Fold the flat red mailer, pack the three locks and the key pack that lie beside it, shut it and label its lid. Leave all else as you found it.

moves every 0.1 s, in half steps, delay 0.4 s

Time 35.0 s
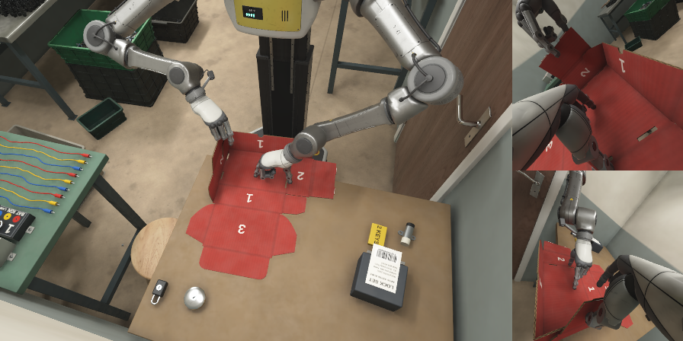C558 R457704413515597480561475425034t513516634i516586635m507547580r489543572e358658487 L495736393495599486598502482073t509511632i516391635m507453580r489457572e594637396

hold
R503500498t500501500
Li504510502
hold
Rt500501500
hold
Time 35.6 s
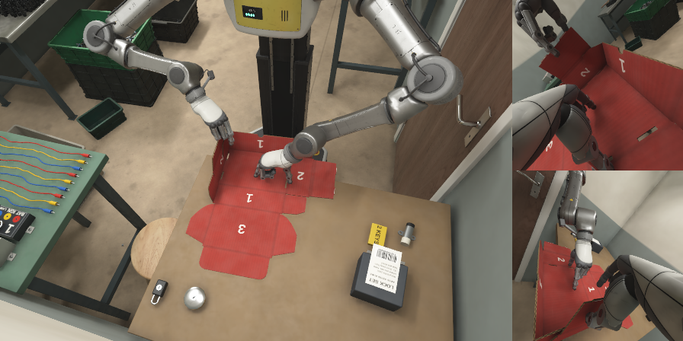C558 R458704413516597480561475425034t513516634i516586635m507547580r489543572e358658486 L495736393495599486598502482072t509511632i517392635m507453580r489457572e594637396

hold
R492484502504494502500t500499500i500499500
R483470503506488506500i500495500
R475456501507484508500 Li503511503
R472450500510482508500t500499500i500495500
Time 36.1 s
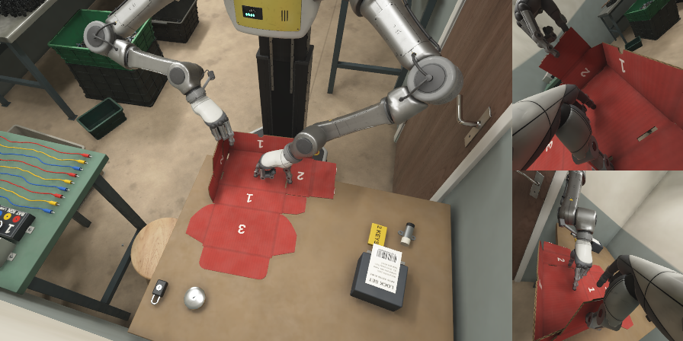C558 R458704413516597480561475425034t513516634i516586635m507547580r489543572e359658486 L495736393495599486598502482073t509511632i517391635m507453580r489457572e594637396

R473454502510482508500i500496500
R478466499509486507500i500496500
R487490482506486506500t500502500i500498500
R494512462503484505500t501513499i501490498m500500498r500500498e513454452
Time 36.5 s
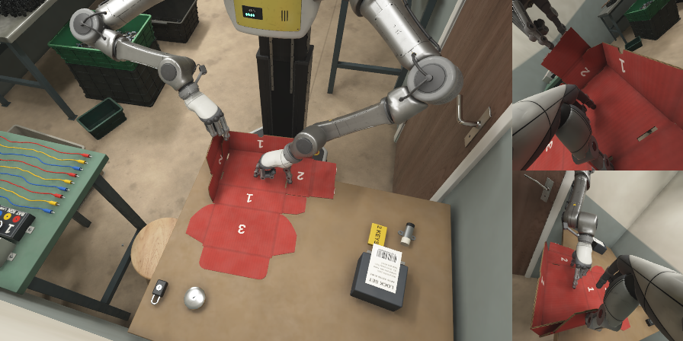C558 R453697413513598485569480430034t513514634i516582635m507547580r489543572e355646483 L495736393495599486598502482073t509511632i517391635m507453580r489457572e594637396

R496528439504480507500t501503500i500498500m500500501r500500499e524456432
R496536423505474509500t501503500m500500501
R495540414505472509500t500502500m500500501r500500501
R492540409505472509500
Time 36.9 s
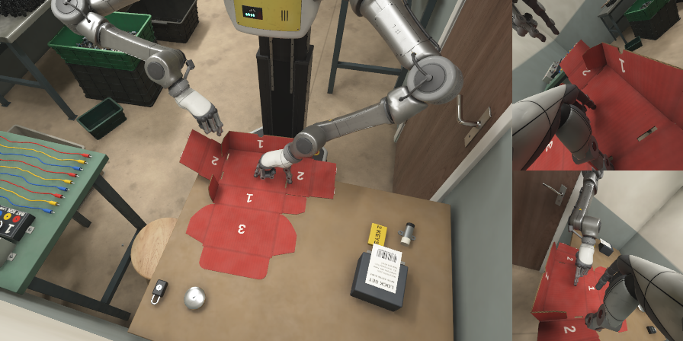C558 R449693411510599492577487438031t513515634i516578635m507547580r489543572e352629478 L495736393495599486598502482072t509511632i516391635m507453580r489457572e594637396

R490538413503472510500t501504500e569460405 Le493512500
R492532421502474508500t500507499i500492499m500500499r500500499e559506427
R497526441503478505500t501516497i502483496m500500497r500500497
R499518459503484505500t500499500i500501500m500500501r500500501
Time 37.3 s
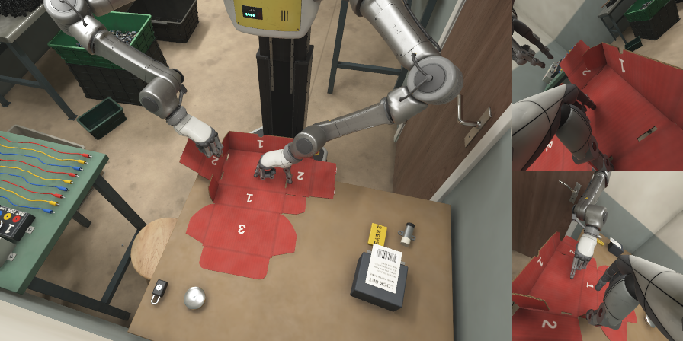C558 R448701394505600497589494454024t514521634i517576635m507547580r489543571e360618461 L495736393495599486598502482072t509511632i516391635m507453580r489457572e594637396

R499510479t499496501m500500501r500500501
hold
hold
hold
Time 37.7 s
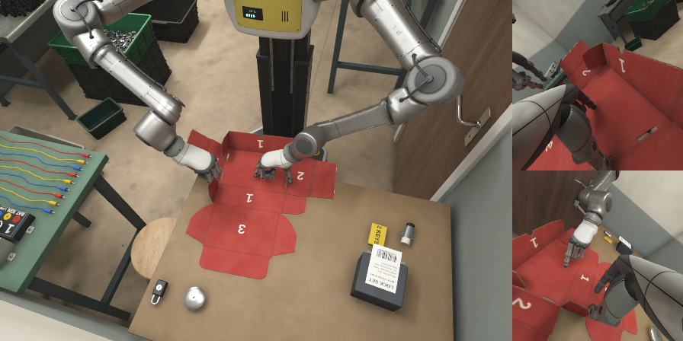C558 R446708379501600500595499469013t515529633i517569634m507547579r489543570e373616445 L495736393495599486598502482072t509511632i516391635m507453580r489457572e594637396

hold
hold
hold
R499500503
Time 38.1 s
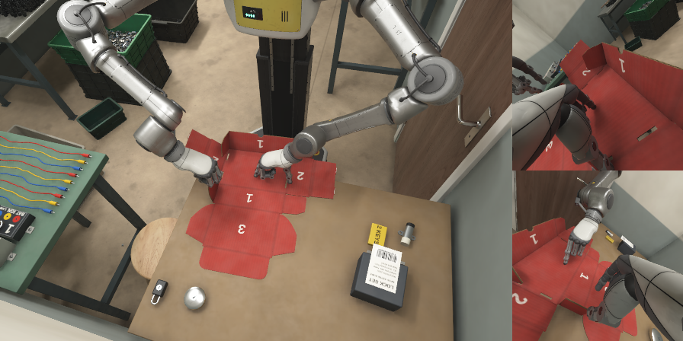C558 R446709376500600500596500472020t514525634i517576635m507547580r489543571e375619443 L495736393495599486598502482072t509511632i516391635m507453580r489457572e594637396

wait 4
R498520501 L505526504
R498542501 L505532504
R498552501
R500554500e514536492
R500550500e514532492
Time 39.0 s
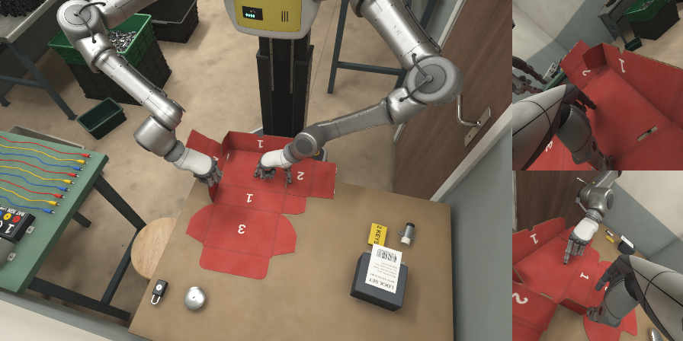C558 R446710376500600500596500472020t514525634i517576635m507547580r489543571e375619443 L495736393495599486598502482072t509511632i516391635m507453580r489457572e594637396

R500542500e510528497
R500524500
hold
hold
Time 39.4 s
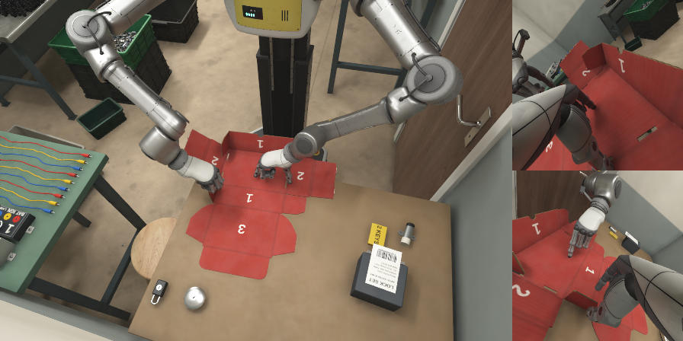C558 R446721377500600500596500472020t514525634i517576635m507547580r489543571e377626442 L495736393495599486598502481072t509511632i516392635m507453580r489457572e594637396

Li504510502
hold
hold
Rt501503500i500499500
Rt501505500i500497500
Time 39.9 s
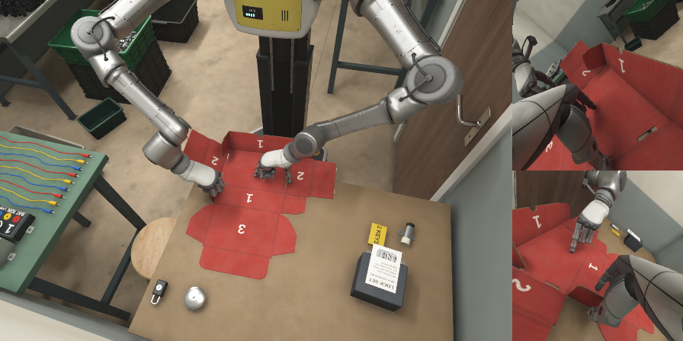C558 R446725377500600500596500472020t514525634i517576635m507547580r489543571e378630442 L495736393495599486598502481073t509511632i516392635m507453580r489457572e594637396

hold
Rt501504500i500496500
Rt500503500
Rt500503500i499496500
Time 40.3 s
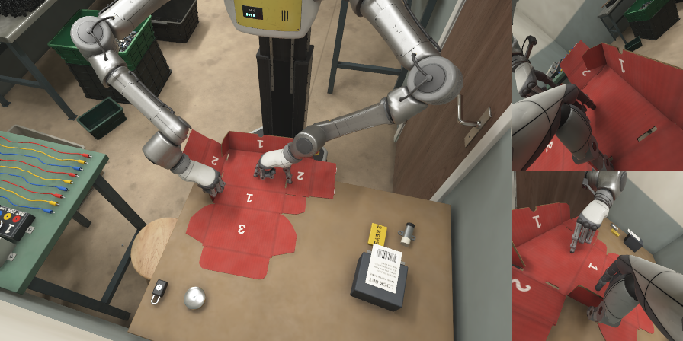C558 R446725377500600500596501472019t515526634i517576635m507547580r489543571e378630442 L495736393495599486598502481073t509511632i516392635m507453580r489457572e594637396

Rt500503500
Rt501503500i500496500
Rt500503500i500496500
Rt500503500i500496500
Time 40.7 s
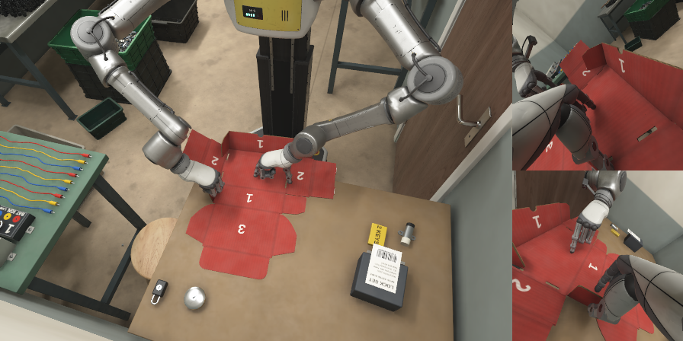C558 R446725377500600500596500472012t515531634i517572635m507547580r489543571e378630442 L495736393495599486598502481073t509511632i516391635m507453580r489457572e594637396

Rt500503500i500496500
Rt500503500i500496500
Rt501503500i501495500 Li505511503
Rt501503500i501495500
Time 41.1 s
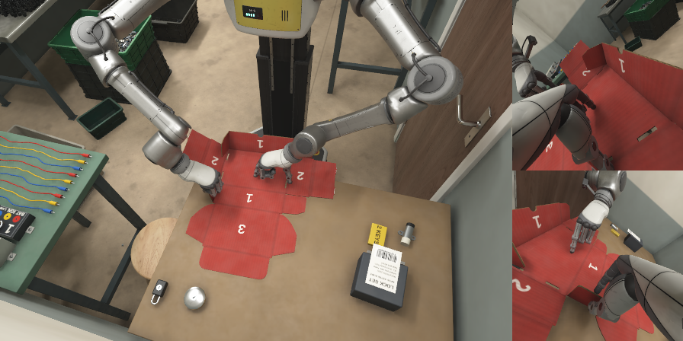C558 R446725377500600500596500472006t516535634i516568635m507547580r489543571e378629442 L495736393495599486598502481073t509511632i516391635m507453580r489457572e594637396

Rt501503500i501495500
Rt500503500i500495500
Rt500503500i500495500
Rt500503501
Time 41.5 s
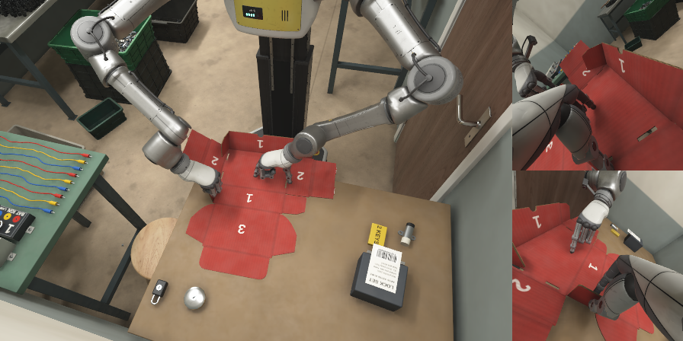C558 R446725377500600500596500472000t516538634i517562635m507547580r489543571e378629442 L495736393495599486598502481073t509511632i516391635m507453580r489457572e594637396

Rt500502499i501496498
Rt501514495i502486494m500500498r500500498
Rt503524489i505476488m500500496r500500497
Rt503528487i505473486r500500497
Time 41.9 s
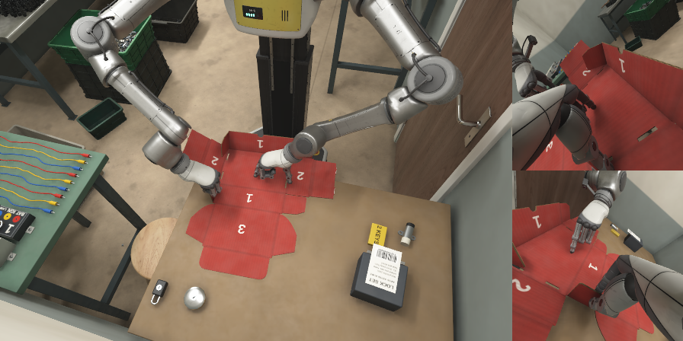C558 R446725377500600500596500472000t517541634i518558636m507547580r489543571e378629442 L495736393495599486598502482073t509511632i517392635m507453580r489457572e594638396

Rt503528487m500500497r500500497
Rt503527487m500500497r500500497
Rt503527488i505473486m500500497r500500497
Rt503526488m500500497r500501497
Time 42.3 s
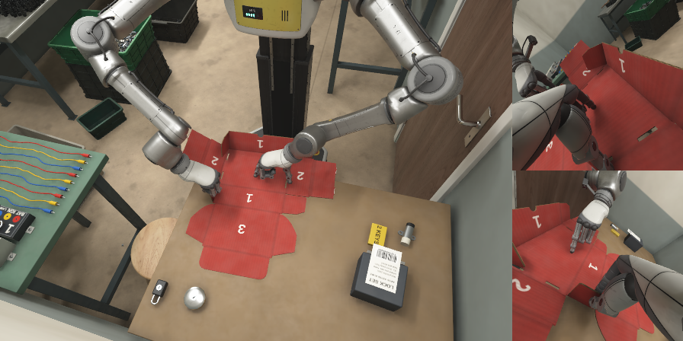C558 R446725377500600500596500472000t517542634i518556635m507547577r489543569e378630442 L495736393495599486598502482073t509511632i517392635m507453580r489457572e594638396

Rt503526488m500500497r500501497
Rt503527488m500500497r500501497
Rt503527488m500500497r500501497
Rt503527488m500501497
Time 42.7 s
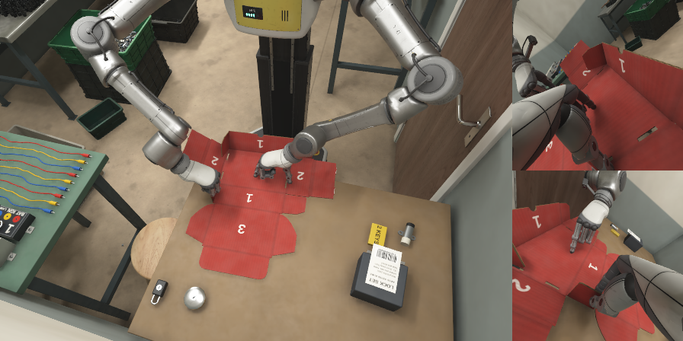C558 R446725377500600500596500472000t517543634i518556635m507547573r489544565e378630442 L495736393495599486598502482073t509511632i517392635m507453580r489457572e594638396

Rt503527488r500501498
R501498502t503527487m500501498r500502499
R502492511497500502500t503527487m500501499 Li504511502
R504484523494500501500t503527487
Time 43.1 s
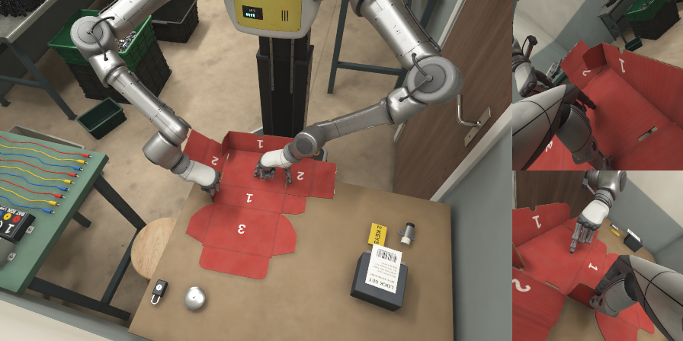C558 R446725377500600500596500472000t517543634i518556635m507547570r489545562e378630442 L495736393495599486598502482073t509511632i517392635m507453580r489457572e594638396

R505480532491500501500t503527487
R507480535491500501500t503527488
R510482536492502502500t503527488 L507534503i503511503
R511482538492502502500t503527488
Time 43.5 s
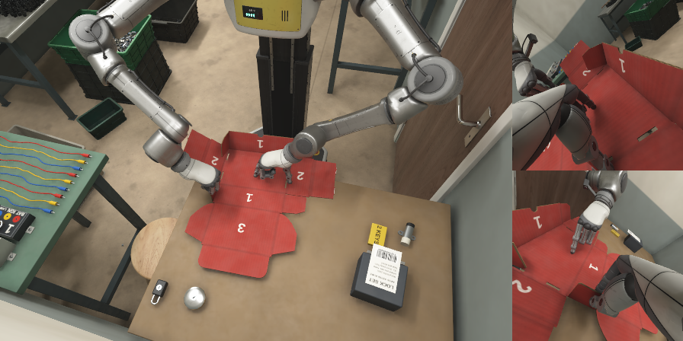C558 R446724378499600498596501472000t517543634i518556635m507549568r489547560e377628442 L495736393495599486598503482073t509511632i517392635m507453580r489457572e594638396

R513486541493502500500t503527488 Li501511502
R515492540495504499500t503527487
R515498540495506499500t503527487 Li500511502
R515502540496508498500t503527487
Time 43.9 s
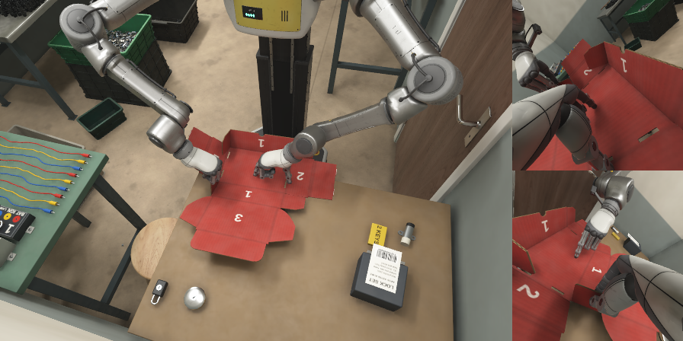C558 R447721385497600492596500471000t517543634i518556635m507549568r489547560e373622445 L495735393494599486598503480073t509511632i519391635m507453580r489457572e594637396

R514508538499508498500t503527488 Li499511502
R513514534500508500500t503527488
R512522528502508499500t503526488 Li498511502
R510528524503506498500t503526488 Li498511502
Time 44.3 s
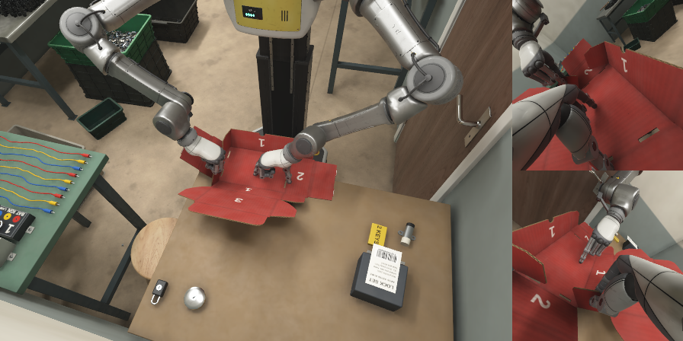C558 R449720393497599487595499468000t517543634i518556635m507549568r489547560e367629453 L495735393494599486598503480073t509511632i520391635m507453580r489457572e594637396

R505534520503506498500t503526488 Li498511502
R505536516503504498500t503526488 Li498511502
R501530509t503526488 Li498511502
R497520499503502501500t503526488 Li498511502
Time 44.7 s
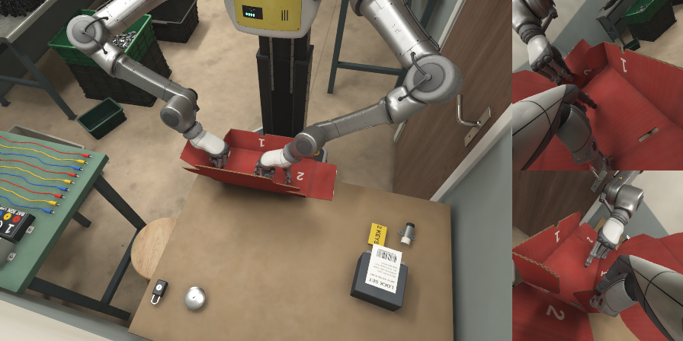C558 R452723399497599486593498462000t517543634i518556635m507549568r489547560e364639460 L495735393494599486598503479073t509511632i519391635m507453580r489457572e593637396

Rt503526488 Li498511502
Rt503526488
Rt503526488
Rt503526488 Li498511502
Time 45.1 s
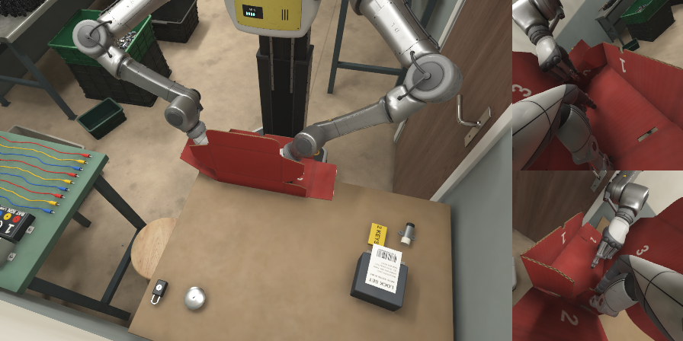C558 R453727403498599488592497460000t517543633i518556635m507549568r489547560e364644463 L495736394494599486598502478073t509511632i517391635m507453580r489457572e593636395

R496514498t503526488
R500520500t503526488
R502524503t503526488
Rt503526488 Li503511503
Rt503526488
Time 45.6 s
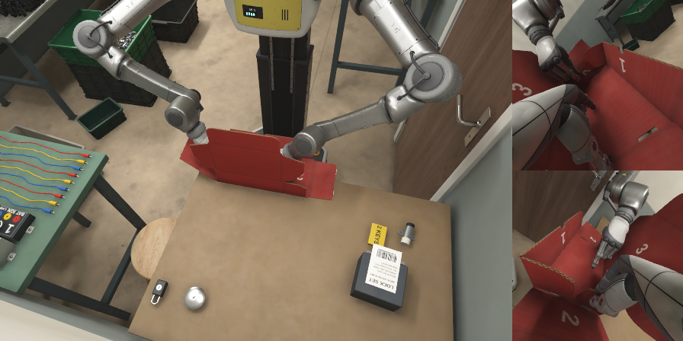C558 R453727402498599488592497460000t517543633i518556635m507549568r489547560e364645463 L495736394495599486598502479072t509511632i515391635m507453580r489457572e593636395

Rt503526488 Li504511503
Rt503527488
Rt503527488 Li504510503
Rt503527488
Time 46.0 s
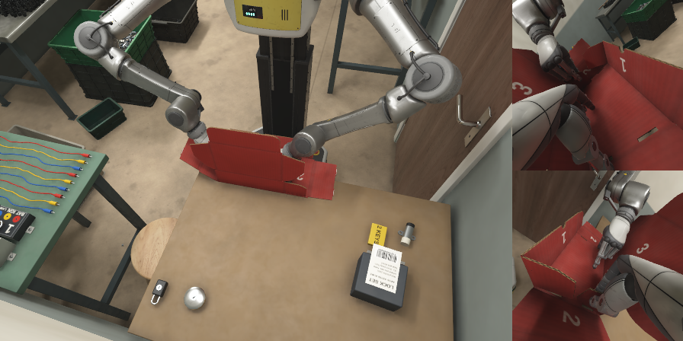C558 R453727403498599487591497460000t517543634i518555635m507549568r489547560e364646463 L495736393495599485598502480072t509511632i513392635m507453580r489457572e593637395

Rt503527488 Li505510503
Rt503527488
Rt503527488
Rt503527488 Li505509502
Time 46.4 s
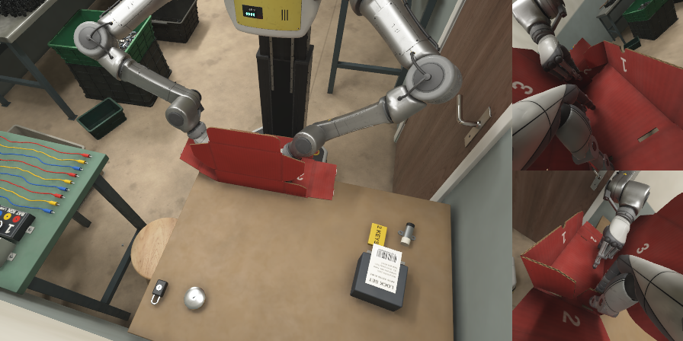C558 R453727403498599487592497460000t517543633i518555635m507549568r489547560e364646463 L495736393495599485598502480072t509511632i514392635m507453580r489457572e593637396

Rt503527488
Rt503527488 Li505508502
Rt503527488
Rt503527488 Li505509502
Rt503527488 Li505510503
Rt503527488 Li505511503
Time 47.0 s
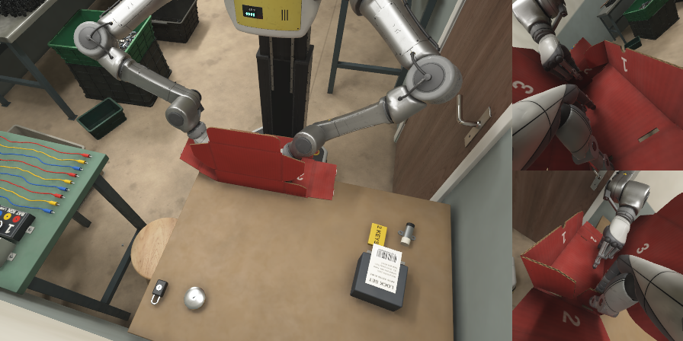C558 R453727403498599487592497460000t517543633i518555635m507549568r489547560e364646463 L495736393495599485598502481072t509511632i515392635m507453580r489457572e593637396

Rt503527488
Rt503527488
Rt503527488
Rt503527488
Rt503527488 Li506511503
Rt503527488
Rt503527488
Rt503527488
Rt503527488
Rt503527488
Rt503527488 L507530503t501491503i503509503
Rt503527488 L504512502t502489502i501507501
Rt503527488 L504490500502498499500t502486502i500509500
Rt503527488 L514470501502490503500t502486501
Rt503527488 L525460503501482506500t501490500i499504498
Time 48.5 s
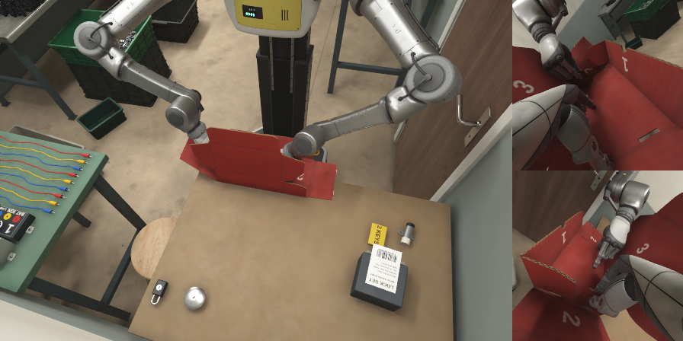C558 R453727403498599487592497460000t517543633i518555635m507549568r489547560e364646463 L495736393495599485598502482072t509510632i516392635m507453580r489457572e594638396

Rt503527488 L537468508501474509500t502492500i500504499
Rt503527488 L545482506502468511500t502490500i500507500
Rt503527488 L547490505500464512500i500510500
Rt503527488 L547492505500464512500t501497500i500504500
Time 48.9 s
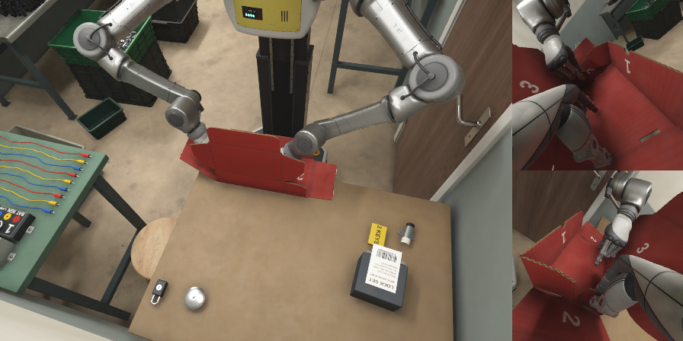C558 R453727403498599488592497460000t517543634i518555635m507549568r489547560e364646464 L496732393495599486599503485054t511497634i517401637m507453580r489457572e597636397

Rt503527488 L545492506500464512500t501498500i500504500
Rt503527488 L544492504500464512500t500497500i500505500r500500499
Rt503527488 L543490502500466512500t500485498i501517498m500500497r500500497
Rt503527488 L542490500500466512500t500501500i500501500m499500500r500500499e543528568
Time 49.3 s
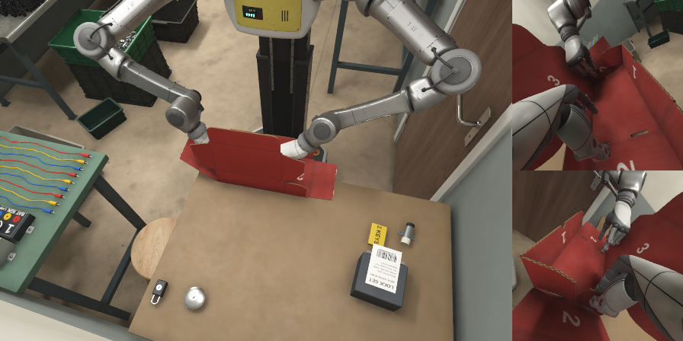C558 R453727403498599488591497460000t517543634i518555635m507549568r489547560e364646464 L505727394491599486599510508040t512487634i516408636m507453580r489457572e613643410

Rt503527488 L541490499500464512500t500503500i500497500r500500501e537526566
Rt503527488 L541490499500464512500m500500502e533526567
Rt503527488 L541488499500464512500r500500501
Rt503527488 L540488497500464512500
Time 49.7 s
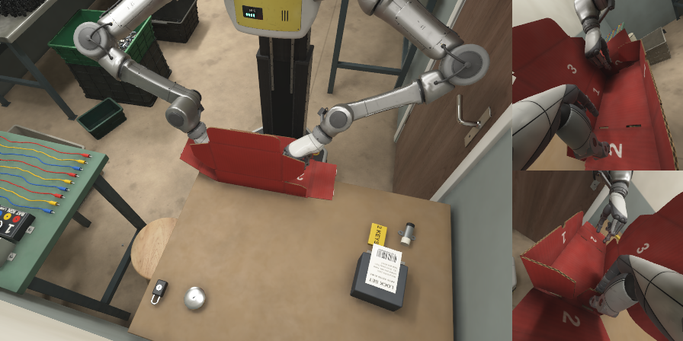C558 R453727403498599488591497460000t517543634i518555635m507549568r489547560e364646464 L514725395487598484593518533031t513482634i516417635m507453580r489457571e625651426

Rt503527488 L539490491499464510500
Rt503527488 L535496484499464510500
Rt503527488 L525510464496466509500
Rt503527488 L514524442495468508500
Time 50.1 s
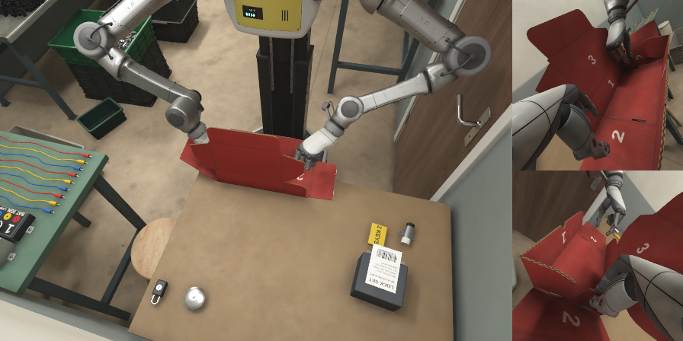C558 R453727403498599488591497460000t517543634i518555635m507549568r489547560e364646464 L523722394483597481579525556035t513485634i516414635m507453580r489457571e633656440

Rt503527488 L499532433496472505500e464556498
Rt503527488 L483530440497478502500e456554485
Rt503527488 L465518469498486501500e456550482
Rt503527488 L454506502497492499500e462544488
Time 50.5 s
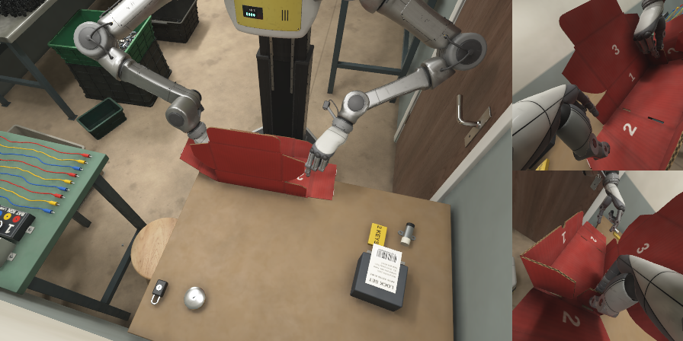C558 R453727403498599488591497460000t517543634i518555635m507549568r489547560e364646464 L530721390481595475559531574035t513485634i516414635m507453581r489457571e635662451

Rt503527488 L467502534496496500500
Rt503527488 L484502551495500503500
Rt503527488 L490504562495502503500
Rt503527488 L489504563495504503500
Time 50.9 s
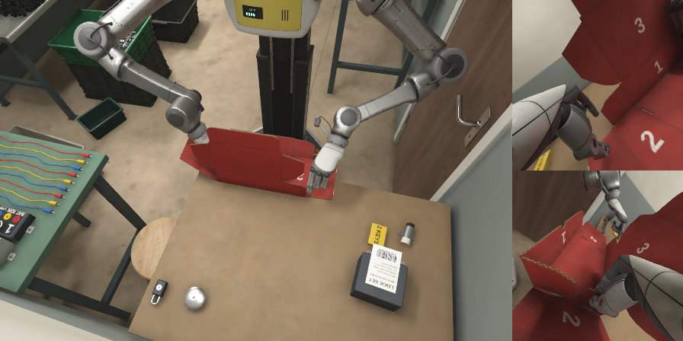C558 R453727403498599488592497460000t517543634i518555635m507549568r489547560e364646464 L528727378483594471545534583035t513485634i516414635m507453581r489457571e627673449

Rt503527488 L477504558495506503500i500501500e494522536
Rt503527488 L463504550495506503500e486526523
Rt503527488 L451504539495508503500e474530511
Rt503527488 L444504524495510503500i501502500e468530501
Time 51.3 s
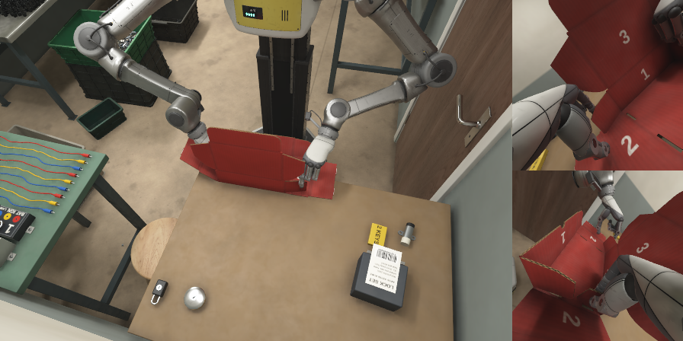C558 R453727403498599488592497460000t517543634i518555635m507549568r489547560e364646464 L523727386483593468544537582035t513485634i516413635m507453581r489457571e625680455

Rt503527488 L439504506493512504500e463530489
Rt503527488 L437504491491514505500e463528480
Rt503527488 L439504480491514505500i503498501e465520472
Rt503528488 L448504471493512504500
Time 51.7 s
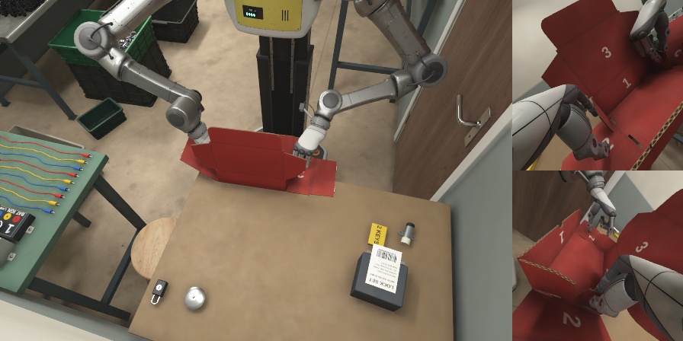C558 R453727403498599488592497460000t517543634i518555635m507549568r489547560e364646463 L516728398479591464546542578036t513485634i514413635m507453581r489457571e622685462

Rt503527488 L464502468497508502500i502495501
Rt503527488 L484498473
R501512506t503527488 L502484496502500499500i500496500
R501504506t503527488 L519468524505496497500
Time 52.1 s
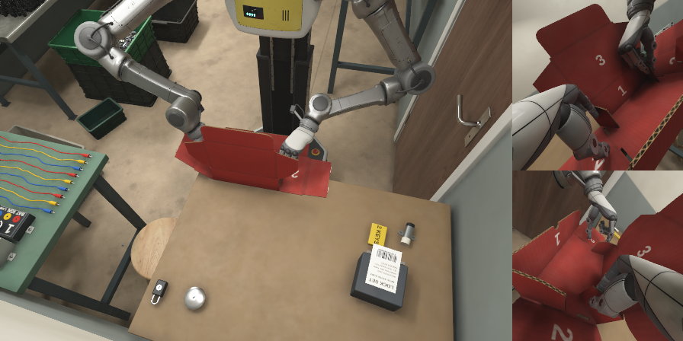C558 R453727402497599487591498459000t517542634i518556635m507549568r489547560e364646464 L504728397472587460550548572033t513485634i516418635m507453580r489457571e614691459

R501500506t503527487i506472485 L534450545507492496500
R503498505t503527487 L548442560508488493500e536476513
R502498503t503527488 L558454573506488494500i499499500e541476534
R501502502t503527488 L565470578505488497500i499501500e546478557
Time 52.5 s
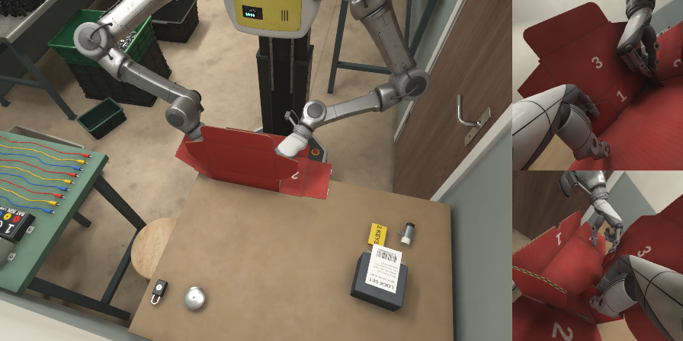C558 R453727402497599488591497459000t517542634i518556635m507549568r489547560e364646464 L499727392470587460552549570034t513485634i518415636m507453581r489457571e611692455

R501508502t503527488 L567478577505488497500i499502500e547478570
R501516502t503527488 L562482572502488496500e544474569
R498520501t503527488 L549488559501492497500e534474557
R498520501t503527488 L536494541502494499500
